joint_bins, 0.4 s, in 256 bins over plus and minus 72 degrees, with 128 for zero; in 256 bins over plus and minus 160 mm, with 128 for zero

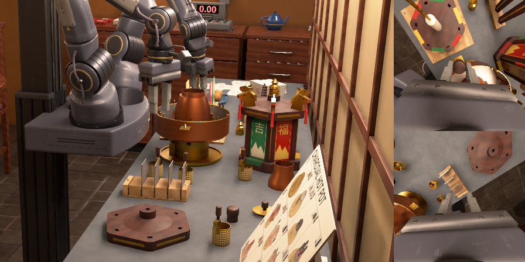R joints 11 -8 -6 124 -24 60 25, 285 -337 260, 1 -1 -100, -51 -86 0, 36. L joints -24 15 -5 132 -43 46 111, 327 183 191, 10 17 -98, 86 -51 0, 30. Torso joints 530. Base. Camera 560 -1842 651, -11 95 -28, 99 13 4

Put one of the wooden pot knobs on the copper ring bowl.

128 128 128 128 128 128 128 84 129 130 127 129 126 125 129 56 128 128 128 128
